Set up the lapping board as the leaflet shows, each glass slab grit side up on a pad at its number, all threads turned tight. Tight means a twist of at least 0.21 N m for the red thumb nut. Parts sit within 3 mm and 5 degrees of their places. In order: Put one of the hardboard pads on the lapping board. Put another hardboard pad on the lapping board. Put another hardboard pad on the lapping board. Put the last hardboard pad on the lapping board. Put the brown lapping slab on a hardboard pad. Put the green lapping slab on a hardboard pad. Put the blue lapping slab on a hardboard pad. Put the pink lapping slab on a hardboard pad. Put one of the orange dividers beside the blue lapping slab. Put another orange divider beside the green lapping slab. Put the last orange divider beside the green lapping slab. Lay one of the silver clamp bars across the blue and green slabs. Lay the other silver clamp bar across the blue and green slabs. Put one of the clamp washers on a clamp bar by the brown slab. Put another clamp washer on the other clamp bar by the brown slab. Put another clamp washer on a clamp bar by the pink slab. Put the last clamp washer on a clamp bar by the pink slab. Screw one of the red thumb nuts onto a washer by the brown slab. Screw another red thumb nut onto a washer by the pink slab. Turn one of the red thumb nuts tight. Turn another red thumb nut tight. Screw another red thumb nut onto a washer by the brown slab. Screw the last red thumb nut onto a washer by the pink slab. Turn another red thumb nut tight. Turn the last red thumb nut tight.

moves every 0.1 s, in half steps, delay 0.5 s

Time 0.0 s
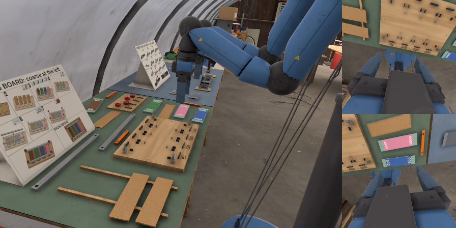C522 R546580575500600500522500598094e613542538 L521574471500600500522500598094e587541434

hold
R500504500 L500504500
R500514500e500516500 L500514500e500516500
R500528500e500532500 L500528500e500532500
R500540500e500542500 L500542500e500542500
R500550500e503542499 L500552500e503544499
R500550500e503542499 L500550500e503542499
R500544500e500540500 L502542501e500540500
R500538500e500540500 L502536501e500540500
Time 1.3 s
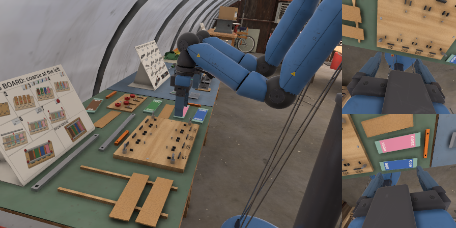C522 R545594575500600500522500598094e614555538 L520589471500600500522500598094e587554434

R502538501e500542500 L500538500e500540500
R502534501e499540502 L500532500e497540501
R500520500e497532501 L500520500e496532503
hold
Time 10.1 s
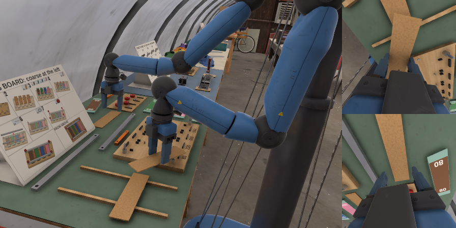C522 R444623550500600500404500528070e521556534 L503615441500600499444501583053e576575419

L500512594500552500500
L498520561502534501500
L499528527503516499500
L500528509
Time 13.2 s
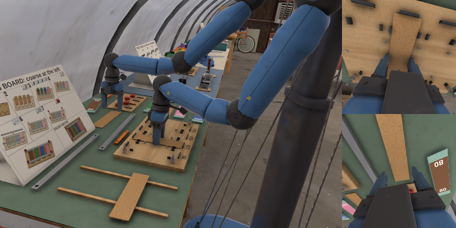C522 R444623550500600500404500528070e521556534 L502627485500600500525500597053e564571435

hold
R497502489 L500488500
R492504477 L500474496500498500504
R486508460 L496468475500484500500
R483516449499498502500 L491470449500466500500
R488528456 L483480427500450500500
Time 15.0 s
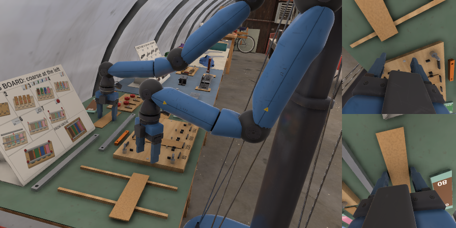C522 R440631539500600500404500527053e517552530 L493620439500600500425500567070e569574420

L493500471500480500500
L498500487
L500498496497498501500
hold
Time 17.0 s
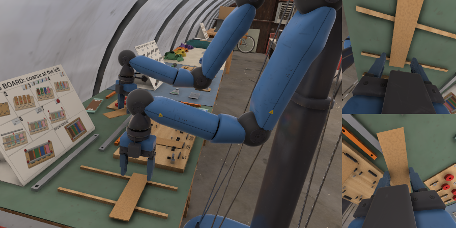C522 R468614525499600500440499580050e547571523 L488620417500600500402500520070e567574415

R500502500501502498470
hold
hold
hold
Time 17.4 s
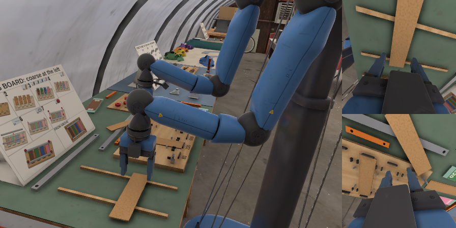C522 R486615516499600500475500597030e563575521 L488620417500600500402500520070e567574415

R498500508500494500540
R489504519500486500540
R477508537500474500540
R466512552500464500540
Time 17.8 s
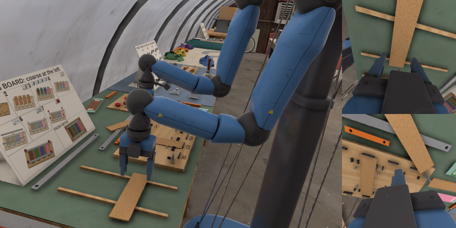C522 R485615516500600501475499597000e563575521 L488621417500600500402500520070e567574415

R463514558500460500540
R467512555500460500530
R475508541500470500500
R485504526500482500500
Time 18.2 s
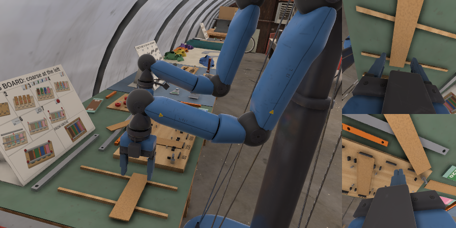C522 R483616520500600500465500594015e561574522 L488620417500600500402500520070e567574415

R493502512
R498500503502498501500
hold
R501498498
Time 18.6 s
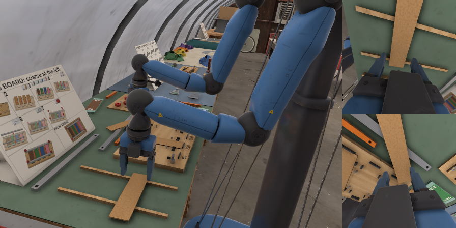C522 R476619532500600500441500580059e554573525 L488620417500600500402500520070e567574415

hold
hold
R499500497499500497503
R494500494498500495500
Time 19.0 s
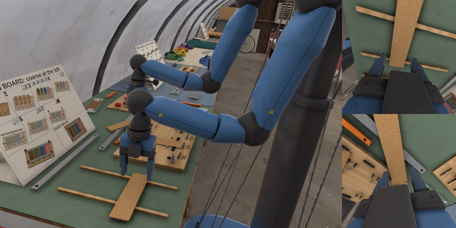C522 R475619533500600500438500578059e553573525 L488620417500600500402500520070e567574415

R488500489499500490500
R487504486499502486500
R485512485497502485500
R488520484497500485500
R494524490499500490500
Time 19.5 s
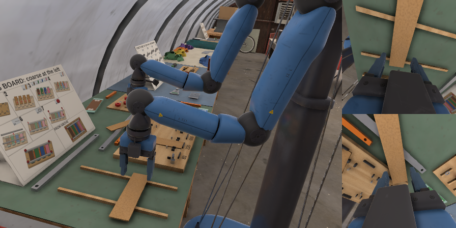C522 R475619533502600500438501578059e552572525 L488620417500600500402500520070e567574415

R500522496
R503518499
R504516500
R502512501
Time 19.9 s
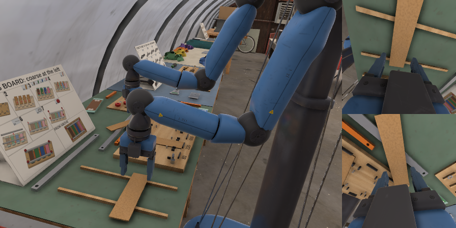C522 R472621530512599498439509579062e543569525 L488620417500600500402500520070e567574415

R500506500
R500504500
R500502500500500500460
R503500499500500500460
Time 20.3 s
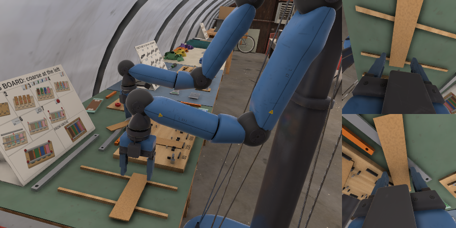C522 R472626529515599498439511579062e543569525 L488620417500600500402500520070e567574415

R502500501500500500460
R500500500
hold
R500498500500500500490
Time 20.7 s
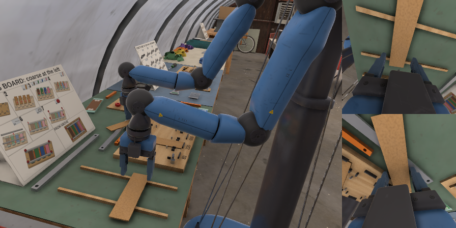C522 R472627529515599498439511579062e543569525 L488620417500600500402500520070e567574415

R500498500500500500490
R500500500500500500490
hold
hold
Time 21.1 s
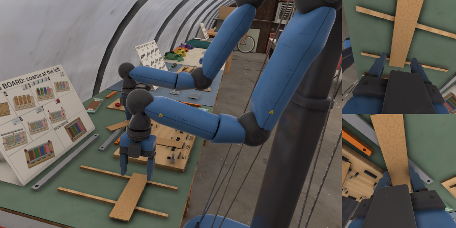C522 R472627529515599498439511579053e543569525 L488620417500600500402500520070e567574415

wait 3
R502484501
R505468498500502500500
R524456486501514503500
R547452469503530504500
R576468453504546505500
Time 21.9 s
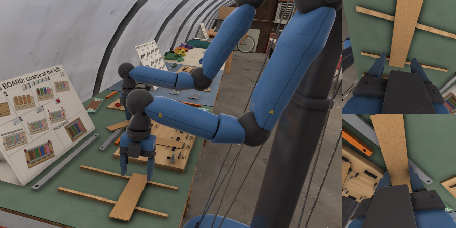C522 R472627529515599498439511579053e543569525 L488620417500600500402500520070e567574415

R597490442505560507500
R605500435504566509500
R604500436504566509500
R599502441505562507500
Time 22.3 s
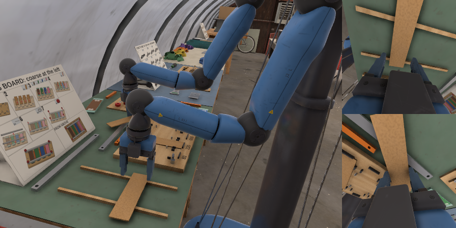C522 R475620527513599498445509583053e549571524 L488621417500600500402500520070e567574415

R587504446503556506500
R564512460502540505500
R539520476501524503500
R517522489500512500500
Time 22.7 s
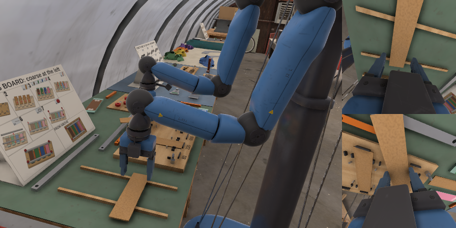C522 R495617514505600498486503599053e573576522 L488620417500600500402500520070e567574415

R506520497
R500516500
R500514500
hold
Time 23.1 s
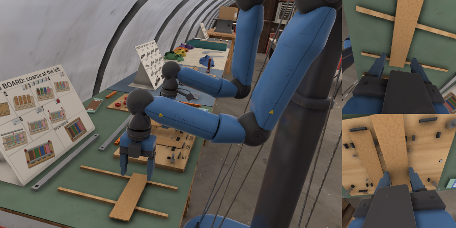C522 R512619504500600500521500598053e588575525 L488620417500600500402500520070e567574415

hold
hold
R500500500
hold
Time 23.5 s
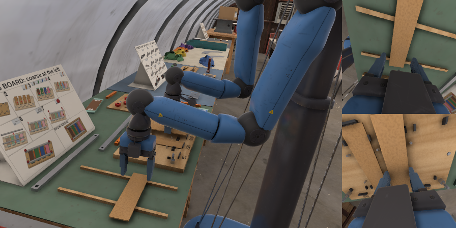C522 R513623503500600500525500597053e589575526 L488620417500600500402500520070e567574415

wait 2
R502500501
R502504501
R502508501
R500510500
R500510500
R500510500
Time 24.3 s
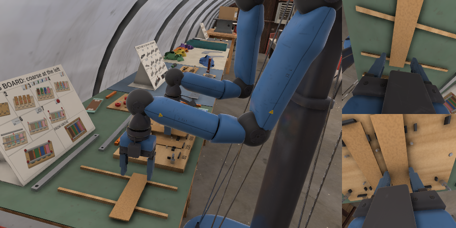C522 R513624503500600500525500597053e589575526 L488620417500600500402500520070e567574415

R500508500
R500506500
hold
hold
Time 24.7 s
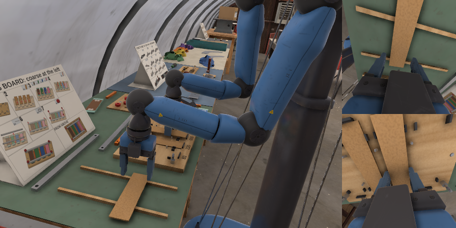C522 R513626503500600500525500597053e590575526 L488620417500600500402500520070e567574415

R500500500
hold
hold
hold
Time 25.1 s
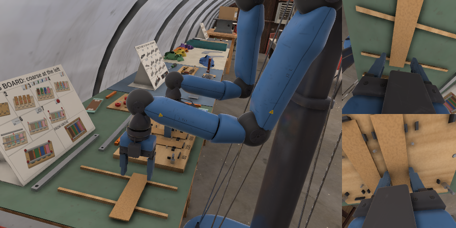C522 R513627503500600500525500597053e590575526 L488620417500600500402500520070e567574415

hold
hold
hold
hold
R500500500500500500513
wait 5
R500488500 L499502490
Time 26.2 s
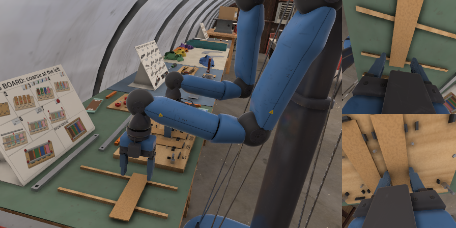C522 R513627503500600500525500597053e590575526 L488620417500600500402500520070e567574415

R500478504500502500504 L497504477
R499470522500516500500 L491508458
R496470544500532500500 L489516446
R494482568500546500500 L491528458
R495494584500556500500 L496534479
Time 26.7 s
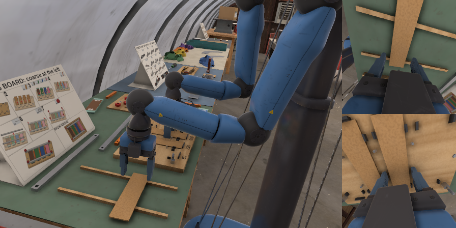C522 R513627503500600500525500597066e590575526 L488620417500600500402500520070e567574415

R493500590500562500500 L498528492
R493500590502564501500 L499516497
R493500590503564499500 L500506500
R493500590501562498500 L500502500500500500460
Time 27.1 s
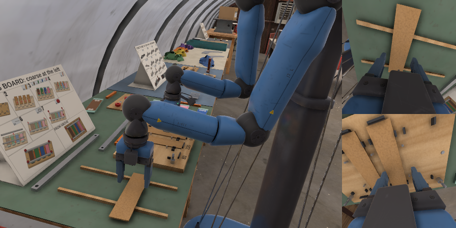C522 R513621510500600500540501591066e591575524 L486624407500600500402500520070e565573413

R492500592500562500500 L500502500500500500460
R492500592503562499500 L500500500500500500460
R492500592503562499500
R493500590503562499500
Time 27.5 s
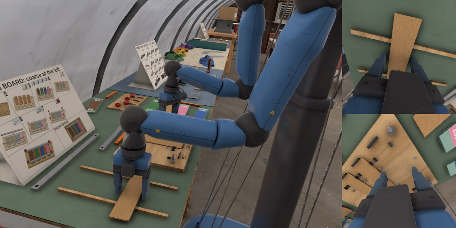C522 R511621530499600499578501563070e589575521 L486629406500600500402500520070e565573413

R495500579503556499500
R494502565502546501500 L500500500500500500460
R496510541500528500500 L500500500500500500460
R498516520500512500500 L500500500500500500490
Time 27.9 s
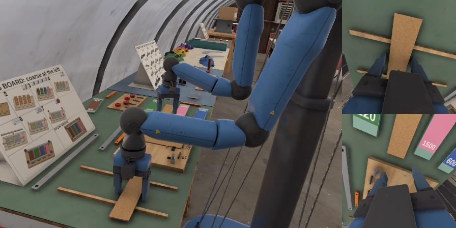C522 R510621550500600499598500521070e582576521 L486629405500600500402500520070e565573413

R499512506503506499500 L500500500500500500490
L500500500499500502490
hold
L500500500500500500500
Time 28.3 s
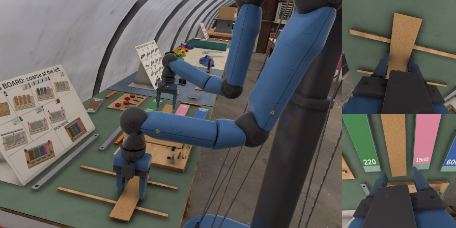C522 R508621566499600499598500483070e575576524 L486629406500600500402500520053e565573413

hold
hold
hold
L500488500
